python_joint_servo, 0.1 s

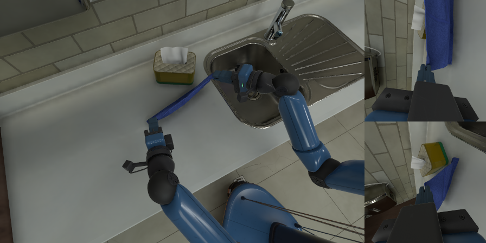R joints 37 8 116 25 -62 67, 576 -482 177, 89 -20 -41, -40 9 -91, 2. L joints -27 46 53 41 -44 -135, 728 -234 177, 49 -77 -41, -21 34 -91, 2. Torso joints 715. Camera 577 -65 698, 11 -36 -93, -95 -31 1
right.servo_j([0.640, 0.133, 2.020, 0.432, -1.077, 1.174])
right.gripper.move(0.002)
left.servo_j([-0.477, 0.803, 0.931, 0.714, -0.775, -2.360])
left.gripper.move(0.002)
torso.move(0.715)

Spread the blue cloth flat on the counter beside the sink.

right.servo_j([0.654, 0.055, 2.082, 0.451, -1.123, 1.145])
right.gripper.move(0.001)
left.servo_j([-0.467, 0.711, 1.070, 0.669, -0.873, -2.323])
left.gripper.move(0.000)
